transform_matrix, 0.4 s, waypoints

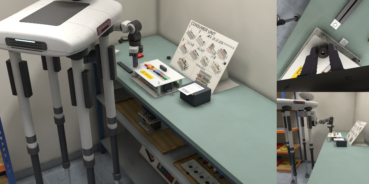R 477 -160 89, 0 0 -100, 98 18 0, 23. Base. Camera -1425 -893 1077, 81 31 -50, 34 -94 -3
matrix: -0.176 0.984 0.003 0.477 0.984 0.176 0.002 -0.160 0.001 0.004 -1.000 0.089; gripper: 0.023
base: 0.000 0.000 0.000

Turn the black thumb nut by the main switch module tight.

matrix: -0.357 0.934 0.004 0.477 0.934 0.357 0.002 -0.161 0.000 0.004 -1.000 0.089; gripper: 0.038
